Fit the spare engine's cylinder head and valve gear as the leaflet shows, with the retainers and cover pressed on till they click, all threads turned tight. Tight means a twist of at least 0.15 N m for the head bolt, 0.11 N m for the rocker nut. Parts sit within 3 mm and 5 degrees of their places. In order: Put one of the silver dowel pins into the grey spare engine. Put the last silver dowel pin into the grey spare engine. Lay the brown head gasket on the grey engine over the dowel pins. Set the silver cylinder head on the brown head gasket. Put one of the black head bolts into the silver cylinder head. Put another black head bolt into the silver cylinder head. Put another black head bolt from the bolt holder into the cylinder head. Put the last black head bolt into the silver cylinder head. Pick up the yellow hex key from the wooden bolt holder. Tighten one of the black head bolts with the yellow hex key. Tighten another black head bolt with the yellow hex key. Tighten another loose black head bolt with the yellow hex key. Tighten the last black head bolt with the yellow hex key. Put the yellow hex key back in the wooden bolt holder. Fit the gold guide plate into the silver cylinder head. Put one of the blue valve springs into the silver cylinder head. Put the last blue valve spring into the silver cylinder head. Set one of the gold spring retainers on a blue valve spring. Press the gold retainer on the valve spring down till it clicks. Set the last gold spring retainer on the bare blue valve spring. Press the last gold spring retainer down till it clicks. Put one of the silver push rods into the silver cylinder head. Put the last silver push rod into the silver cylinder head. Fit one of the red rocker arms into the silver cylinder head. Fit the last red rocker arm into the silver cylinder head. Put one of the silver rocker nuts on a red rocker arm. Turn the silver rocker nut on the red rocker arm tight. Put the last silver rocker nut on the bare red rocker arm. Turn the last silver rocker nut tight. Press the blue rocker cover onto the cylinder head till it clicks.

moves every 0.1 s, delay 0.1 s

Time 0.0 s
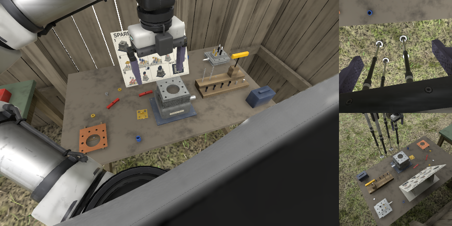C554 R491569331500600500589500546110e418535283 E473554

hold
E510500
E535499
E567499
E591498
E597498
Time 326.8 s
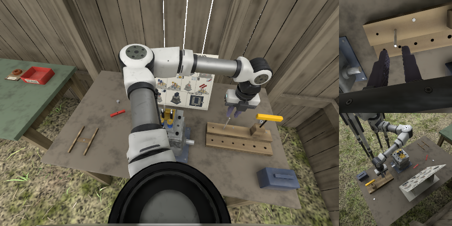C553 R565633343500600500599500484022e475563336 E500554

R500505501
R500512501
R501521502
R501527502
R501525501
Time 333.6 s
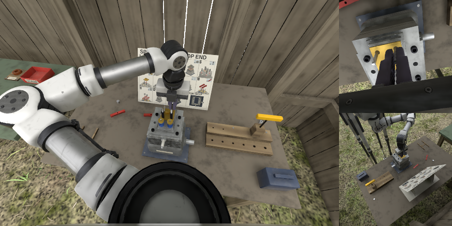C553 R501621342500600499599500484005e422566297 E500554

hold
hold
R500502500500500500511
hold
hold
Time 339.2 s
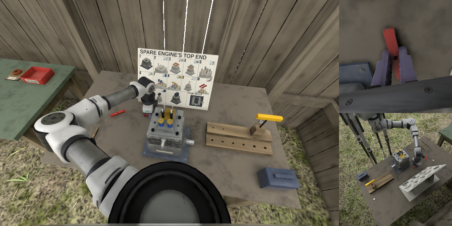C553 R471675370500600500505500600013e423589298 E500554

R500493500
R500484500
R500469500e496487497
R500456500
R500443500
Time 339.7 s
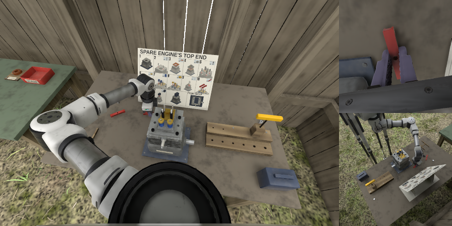C553 R471666370500600500505500600013e422584297 E500554

R500436499499499499500
R502433495499495499500
R505434491500490500500
R509437484500482500500
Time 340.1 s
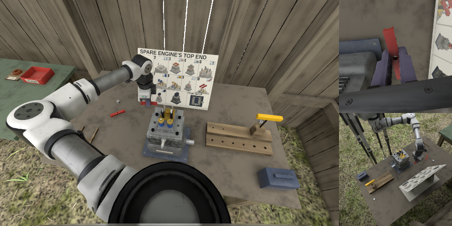C553 R472641369501600500500500600013e420570295 E500554

R513440476499472500500
R519448466499461500500
R523457459499451500500
R526469453499445500500e497471479
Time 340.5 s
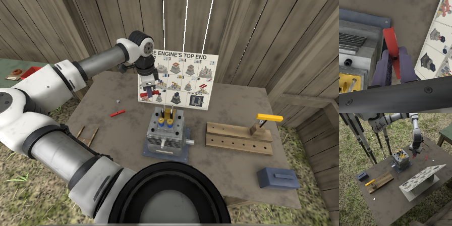C553 R478618359500600500459500591013e419556288 E500554

R526477452499443500500e498472479
R524485456499448500500
R520488463499456500500e500483487
R514493473500468500500e498499494
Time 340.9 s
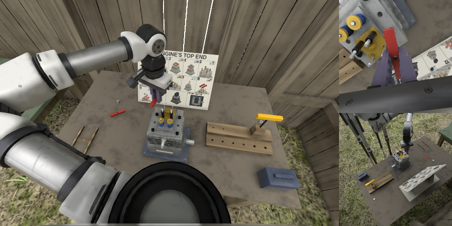C553 R487609341500600500408500540013e419545281 E500554

R509496483500479500500e497504497
hold
R502499498
R501500500500499499500
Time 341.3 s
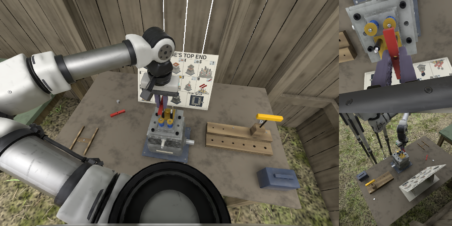C553 R491608335500600500401500516013e418546280 E500554

hold
R500500500500500500500
R500502500
R500506499
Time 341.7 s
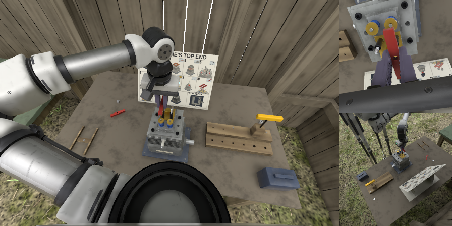C553 R491608335500600500401500515013e418546280 E500554

R500510499
R500510499
R500511500
R500512500
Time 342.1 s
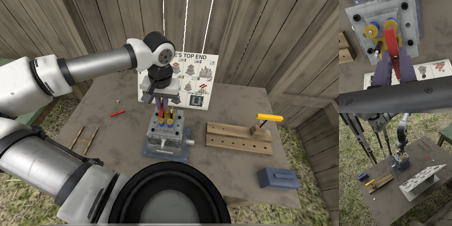C553 R491611334500600500401500516013e418548281 E500554

R500512500
R500511501
R500509500
R500505500
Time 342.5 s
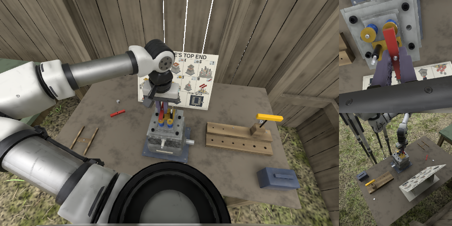C553 R491616334500600500401500516013e417550282 E500554

hold
hold
R500501500500500500510
R500501500500500500506
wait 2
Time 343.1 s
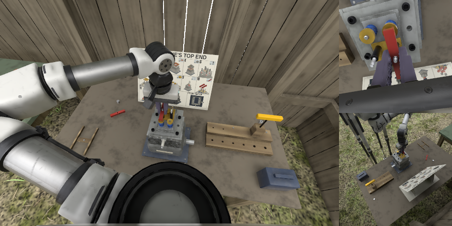C553 R491616334500600500401500516021e417550282 E500554

hold
hold
R500496500
R500490500
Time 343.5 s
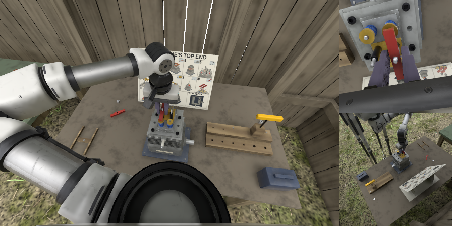C553 R491616334500600500401500516019e417550282 E500554

R500478500
R500465499500502500500
R499461500500504500511
R498466501500506500500
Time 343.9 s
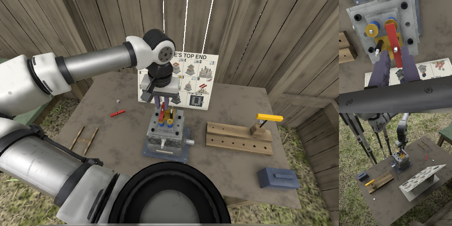C553 R491605334500600500402500518019e418545280 E500554

R492482505500508500500
R482498510500511500500
R471516516499513500500
R462529522499515500500
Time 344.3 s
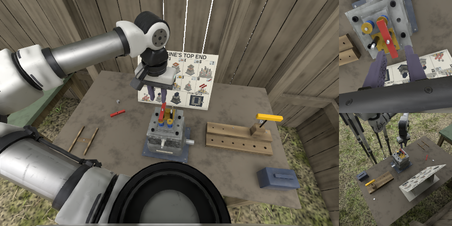C553 R484602338500600500405500532030e417548278 E500554

R457538525500516500500
R455542526501516500500
R455544525501516500500
R456545525500516500500
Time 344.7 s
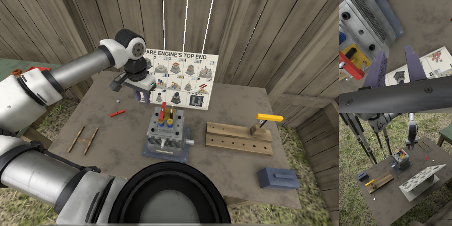C553 R467618348501600500414501552030e413560275 E500554

R456545526500516500500
R456545526501515500500
R456545526501515501500
R456545525501516501500
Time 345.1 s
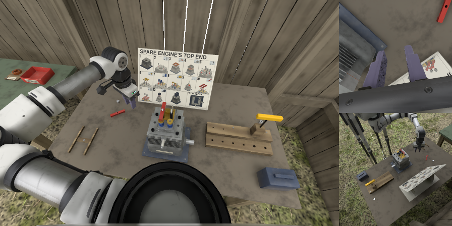C553 R450636358501600499427501569030e412571276 E500554

R456545526501516500500
R455545526501515500500
R458543525501515500500
R463538523501514501500
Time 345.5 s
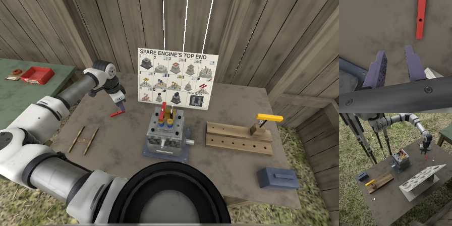C553 R434652366501600499442501581030e412578279 E500554

R470530518501511501500
R479520513501507501500
R489511507501504500500
R496504503
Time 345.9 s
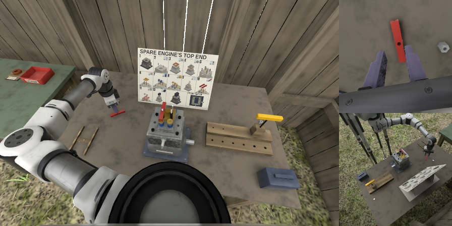C553 R423663373500600500454501589030e415585284 E500554

R499501501
hold
hold
R501505501
R501510502
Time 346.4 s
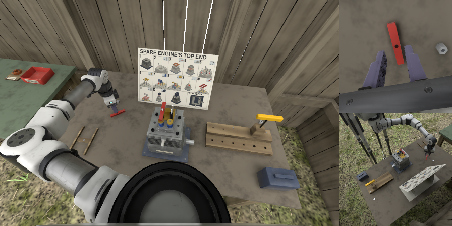C553 R423664373500600500454500589030e415586285 E500554

R501519502
R501525502
R501523501
R501516500
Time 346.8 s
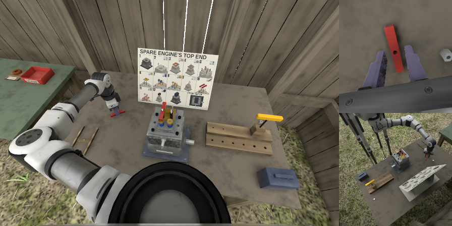C553 R423672374501600500454500589030e417590286 E500554

R499508500
hold
R500500500
R500500500500500500494
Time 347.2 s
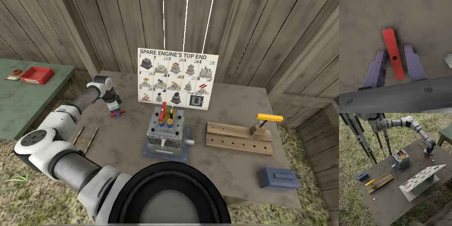C553 R423674374500600500454500589030e417591286 E500554

hold
R500500500
hold
R500500500500500500494
R500500500
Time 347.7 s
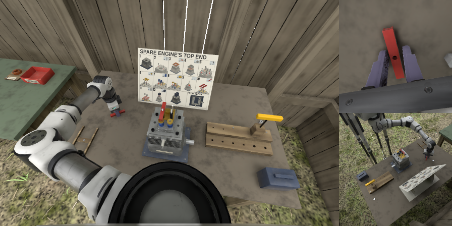C553 R423674374500600500454500589024e417591286 E500554

R500500500500500500494
hold
R500500500500500500496
hold
R500500500500500500496
R500500500500500500504
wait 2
R500494500
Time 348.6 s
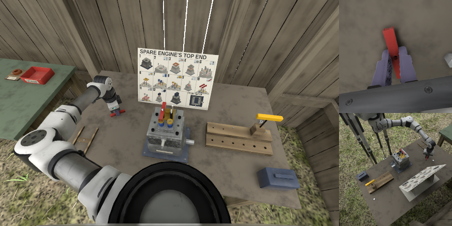C553 R423674374500600500454500589013e417591286 E500554

R501487499
R506478497500498500500
R513472494500495500500
R524464488500491500500e493484490
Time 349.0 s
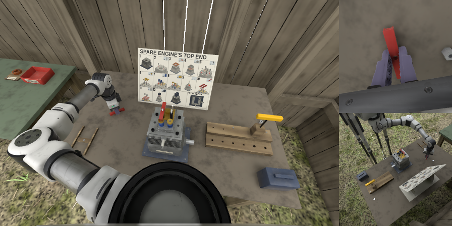C553 R425668373500600500453500588013e416589285 E500554

R532457483499488500500e492482485
R538453479499485500500
R540451479499484500500
R542450479500484500500
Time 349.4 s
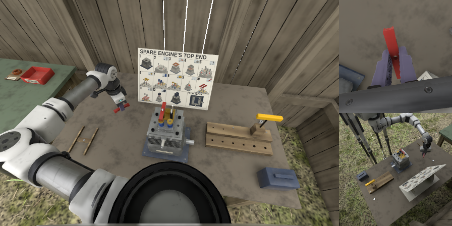C553 R440649365500600500436500577013e413578279 E500554

R542450478500485500500
R542450478499485500500
R542451478499484499500
R542451478499484499500
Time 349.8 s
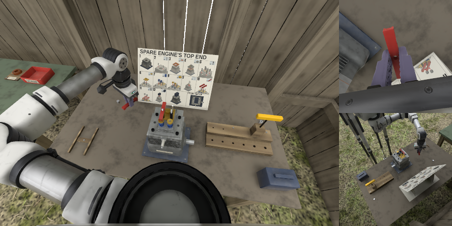C553 R456629357500600500421500562013e412567277 E500554

R543452477500484499500
R545454477500483500500
R548459475499483500500
R552467473499482500500
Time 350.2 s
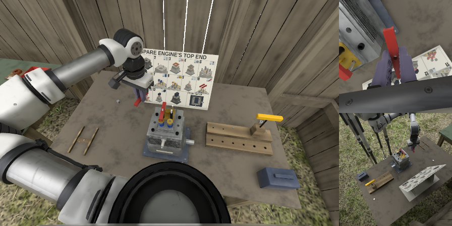C553 R474611347499600500409499542013e415556279 E500554

R555476472499482499500
R553490473500484499500
R547501476500486499500e513488519
R535506483500490500500e510494517
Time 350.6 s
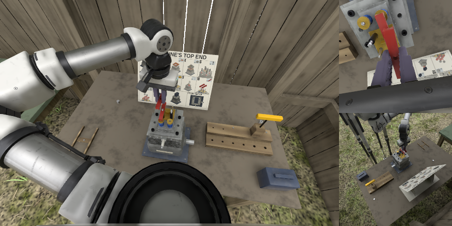C553 R494606337500600500402500521013e420547285 E500554

R522505490500494499500
R510503495500497499500
hold
hold
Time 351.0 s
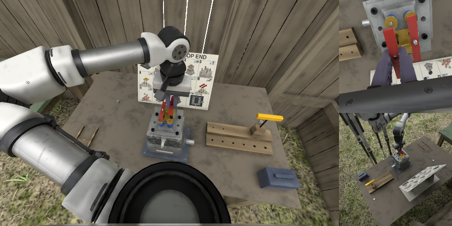C553 R500607334500600500401500515013e421546288 E500554

hold
R499504500500501500500
R499508499
R499511498
R500511499
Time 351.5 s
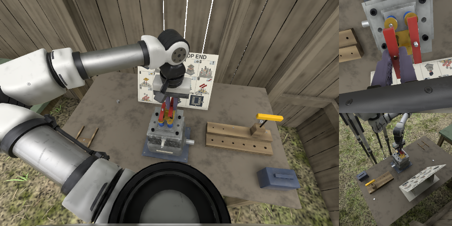C553 R500610333500600500401500516013e421547288 E500554

R500512500
R500512500
R500513501
R500511501
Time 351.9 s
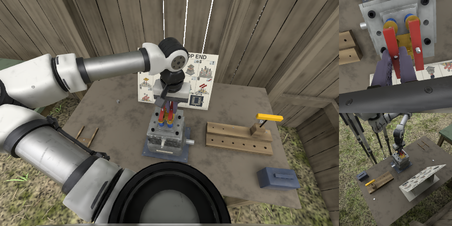C553 R499614333500600500401500516013e421549288 E500554

R500507501
hold
hold
R500501501500500500510
R500501501500500500506
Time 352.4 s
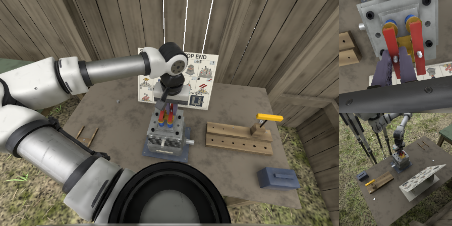C553 R499616333500600500401500516013e421550289 E500554

hold
hold
R500498500
R500492499
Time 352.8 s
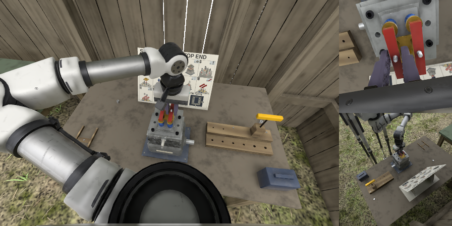C553 R500616333500600500401500516019e421550289 E500554

R500484500
R500473500
R499466500500499500513
R496470502500498500500
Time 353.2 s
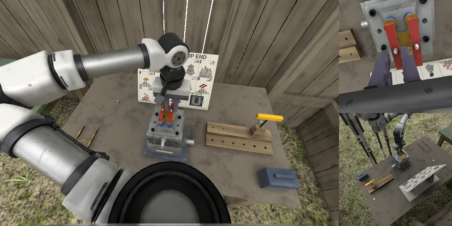C553 R499608333500600500401500515019e421548288 E500554

R490480508500497500500
R477489518499496500500
R464493528499495500500
R452496536500494500500
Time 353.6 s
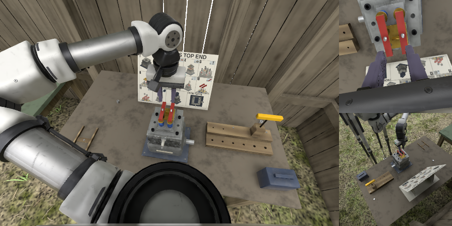C553 R491600340500600500400500510032e420545283 E500554

R447499541500493500500
R445505543500492500500
R446511543500492500500
R447521541501492501500
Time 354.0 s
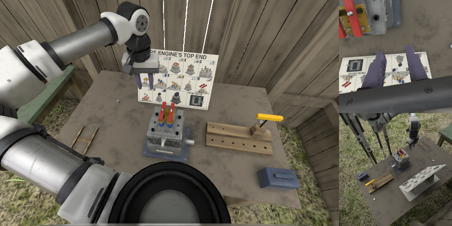C553 R470602356501600499400501500032e418549282 E500554

R449529539501492501500
R453538537500492501500
R456544535500492500500
R460550532501492500500
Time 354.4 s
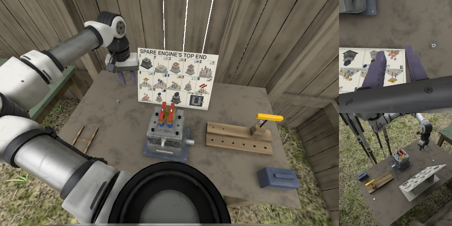C553 R450615371501600499401500488032e418557286 E500554

R463553530501493501500
R465555529501493501500
R466556528501493501500
R465556528501492500500
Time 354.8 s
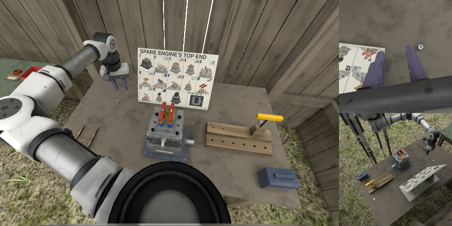C553 R435637382500600499402500479032e419569293 E500554

R466555527500493500500
R469552526500493501500
R473547523501494501500
R480535517501496501500
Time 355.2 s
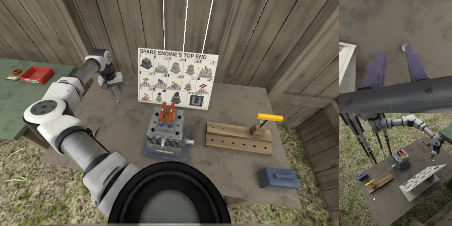C553 R423657392500600499405500469032e425581303 E500554

R487522511501498500500
R495510506501499500500
hold
hold
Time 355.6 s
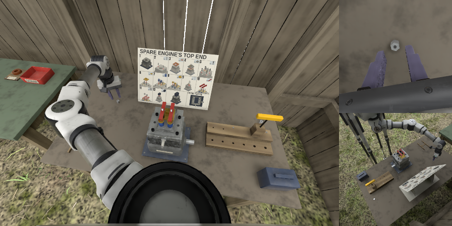C553 R419663395500600500405500467032e429585306 E500554

hold
hold
R500505501
R500511501
R501521501
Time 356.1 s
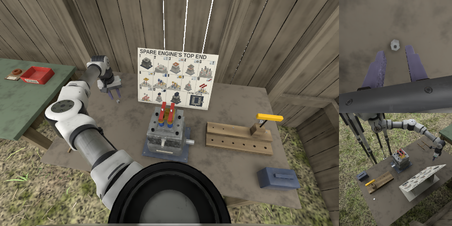C553 R419664395500600500405500467032e429586307 E500554

R501526501
R500523501500501501500
R500516501
R500508500
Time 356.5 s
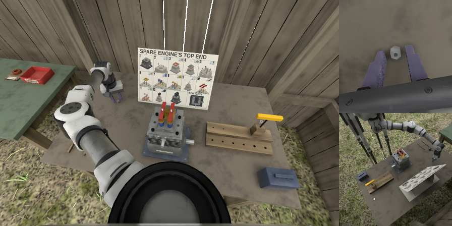C553 R419672395500600500405500468032e431590308 E500554

R500503500
hold
R500500500500500500468
hold
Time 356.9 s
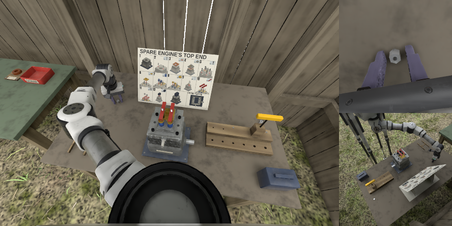C553 R419674395500600500405499468032e431591309 E500554

R500500500
hold
hold
hold
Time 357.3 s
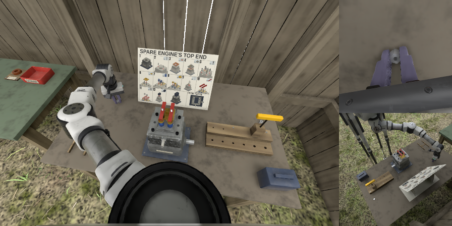C553 R419674395499600500405499468014e431591309 E500554

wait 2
R500494500
R501487499500499500500
R505480495500496500500
R512477490500493500500
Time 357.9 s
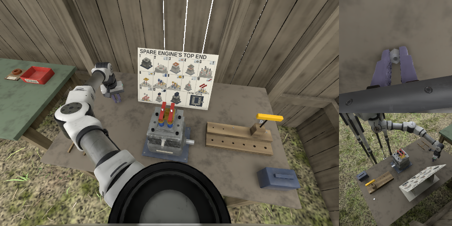C553 R420670394499600500406499466014e429588307 E500554

R524472480500487500500
R533467472500481500500e476480471
R540463465499478499500
R542462464499476499500
